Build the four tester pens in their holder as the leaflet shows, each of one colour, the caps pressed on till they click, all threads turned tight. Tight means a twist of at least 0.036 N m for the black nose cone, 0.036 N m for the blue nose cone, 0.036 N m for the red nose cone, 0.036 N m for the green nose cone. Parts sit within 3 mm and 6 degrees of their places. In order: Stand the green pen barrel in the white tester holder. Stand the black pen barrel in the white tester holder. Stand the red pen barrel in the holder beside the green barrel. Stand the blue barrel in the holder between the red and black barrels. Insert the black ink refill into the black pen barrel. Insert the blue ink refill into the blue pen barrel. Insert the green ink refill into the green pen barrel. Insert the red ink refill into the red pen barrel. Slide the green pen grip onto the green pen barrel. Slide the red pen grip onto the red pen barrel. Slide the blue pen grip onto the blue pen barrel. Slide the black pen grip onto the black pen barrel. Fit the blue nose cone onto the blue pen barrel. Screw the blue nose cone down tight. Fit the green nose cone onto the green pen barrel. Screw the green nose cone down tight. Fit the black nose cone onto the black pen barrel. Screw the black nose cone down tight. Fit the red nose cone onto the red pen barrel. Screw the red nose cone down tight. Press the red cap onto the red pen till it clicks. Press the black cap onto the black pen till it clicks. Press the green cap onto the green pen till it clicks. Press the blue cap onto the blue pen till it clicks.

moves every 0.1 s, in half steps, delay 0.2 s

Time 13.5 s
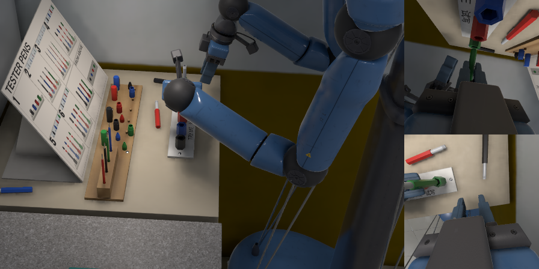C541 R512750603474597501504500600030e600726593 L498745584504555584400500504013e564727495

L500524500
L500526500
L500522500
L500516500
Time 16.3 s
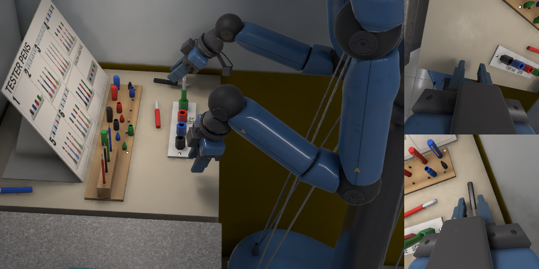C541 R489758615437577512519500598027e603725590 L507752514476596514490483598030e592726483

L505502464485512501500
L503502483491506500500
hold
hold
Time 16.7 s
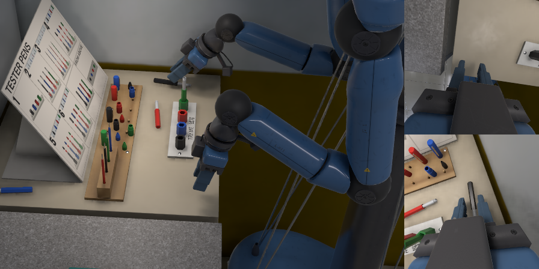C541 R489758615437577512519500598027e603725590 L508752503474597502504499600030e595726483

R498508501
R498516501
R498518501
R500518500
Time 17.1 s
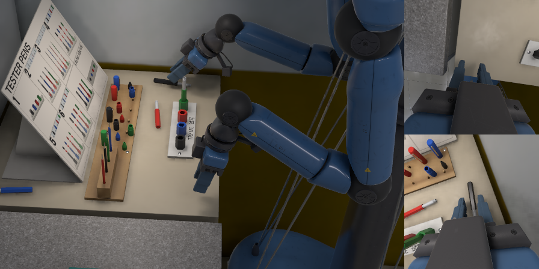C541 R489760615437577512519500598027e603725590 L508752503474597501504500600030e595726483

R500514500
R502510499
hold
hold
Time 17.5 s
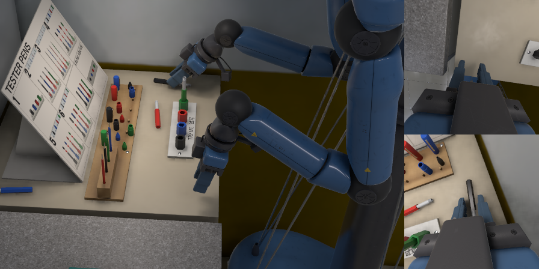C541 R489763615437577512519500598027e604724590 L508752503474597501504500600030e595726483

hold
R500500500500500500473
hold
hold
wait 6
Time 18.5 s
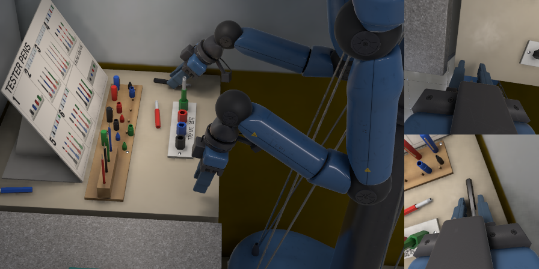C541 R489764615437577512519500598014e604724590 L508752503474597501504500600030e595726483

hold
R500490500498500501500
R499474498494502501500
R501452493484508499500
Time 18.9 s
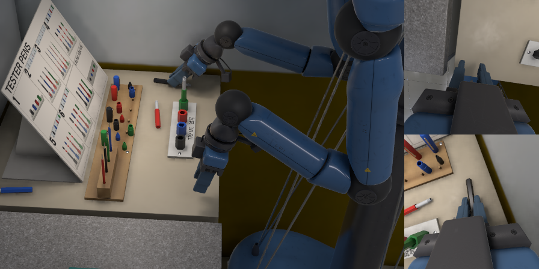C541 R489763615437577512519501598013e604724590 L508752503474597501504500600030e595726483

R503432483471514496500
R504420462457520494500
R504418436447526493500
R506424417443528488500
